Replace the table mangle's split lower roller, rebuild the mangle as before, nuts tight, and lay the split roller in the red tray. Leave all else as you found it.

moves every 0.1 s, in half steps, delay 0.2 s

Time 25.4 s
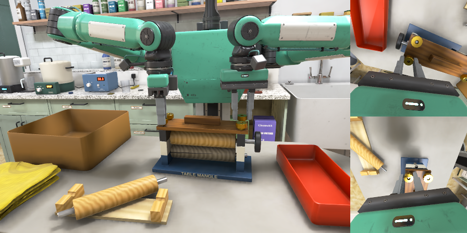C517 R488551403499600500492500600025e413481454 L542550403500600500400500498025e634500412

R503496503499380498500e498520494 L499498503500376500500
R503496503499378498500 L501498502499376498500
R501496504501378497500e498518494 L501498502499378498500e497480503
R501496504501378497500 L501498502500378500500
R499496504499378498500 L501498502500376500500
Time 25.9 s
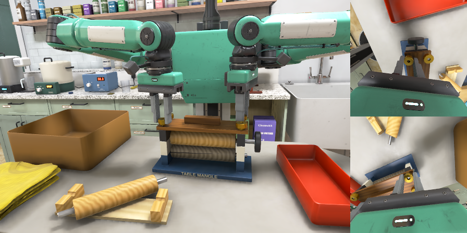C517 R489551402499600499407500537025e411487453 L542550403500600500457500409025e634497413

R499496504499380498500e499518496 L501498502499378498500
R498496505500378500500 L501498502499378498500
R498496505500408500500 L501498502499378498500e497480503
R497498503502456499500 L501498502500376500500
L501498502500378500500
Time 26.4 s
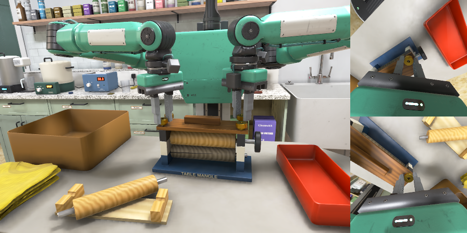C517 R489551402500600499424499435025e410492453 L542550403500600500563500422025e634492414

L501496502501380497500e494482502
R495498504500500500500 L501498502501412497500
L501498502499458498500
hold
hold
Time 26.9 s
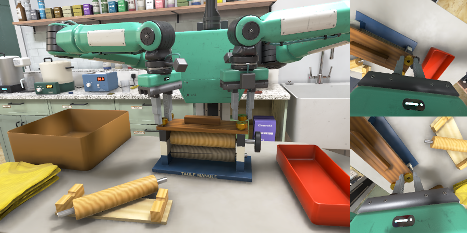C517 R489551402501600499431500427025e410493452 L542550403500600500600500505025e634487415

L501498502500492500500
L501498502499452498500
L501496502499406498500e491480503
L501496502499382498500
L501496502499378498500
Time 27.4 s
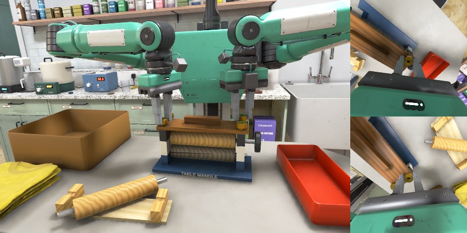C517 R489551402501600499431500427025e410493453 L542550403500600500595500530025e634487415

L501496502499380498500
L501496502499386498500e491474505
L501496502501426497500
hold
L501498502500496500500
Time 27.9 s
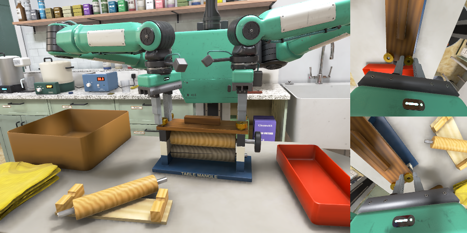C517 R489551402501600499431500427025e410493453 L542550403500600500522500598025e633480417

hold
hold
R499498503500500500500
hold
hold
hold
R501498502500500500500
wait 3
R501498502500500500511
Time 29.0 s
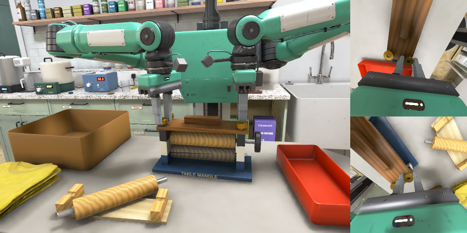C517 R489551402501600499432500427025e410493452 L542550403500600500517500598025e633480417

hold
hold
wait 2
R499498503501532502500
R497498503501578502500
R497498503501608502500e504486501
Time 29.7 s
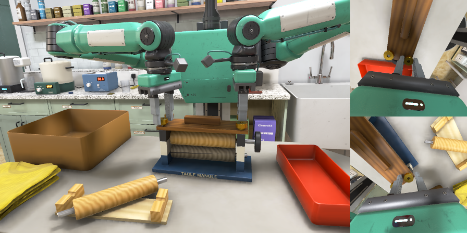C517 R489551402501600499432500427036e410493452 L542550403500600500517500598025e633480417

R499498504501618502500
R501498504501622502500
R503498501500622500500e506484500
R503498501500622500500
R503498501500620500500
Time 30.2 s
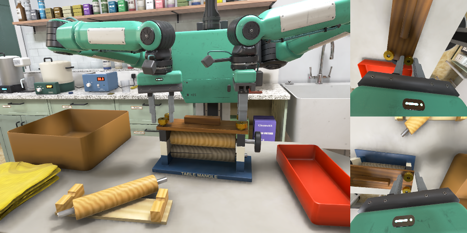C517 R489551403499600500402500520036e411488453 L542550403500600500517500598025e633480417

R501498502501620502500e506484500 L501498502500500500510
R501498502501622502500
R501498502501622502500e507478502 L501498502500526500500
R501498504500622500500 L501498502500572500500
R501498502498622501500 L501498502500608500500
